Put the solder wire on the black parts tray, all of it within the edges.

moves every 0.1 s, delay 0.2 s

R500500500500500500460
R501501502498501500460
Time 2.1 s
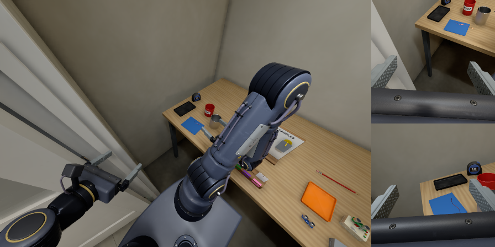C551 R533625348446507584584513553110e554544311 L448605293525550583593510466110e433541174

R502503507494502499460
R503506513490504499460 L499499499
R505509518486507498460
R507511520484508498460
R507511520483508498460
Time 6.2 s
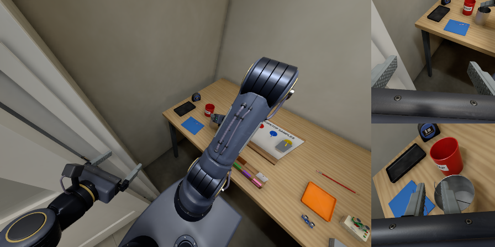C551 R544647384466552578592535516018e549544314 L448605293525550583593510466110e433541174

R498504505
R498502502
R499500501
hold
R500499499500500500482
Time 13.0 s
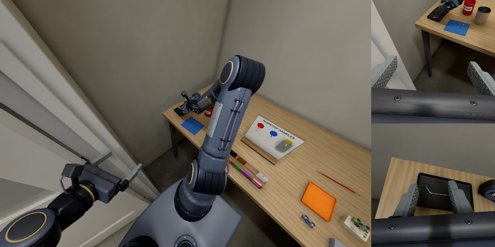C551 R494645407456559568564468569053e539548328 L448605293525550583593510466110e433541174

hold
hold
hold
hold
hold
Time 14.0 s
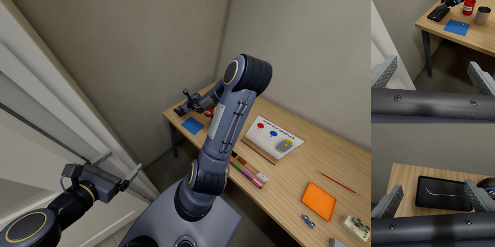C551 R495642406456557569567470568095e540545323 L448605293525550583593510466110e433541174

done
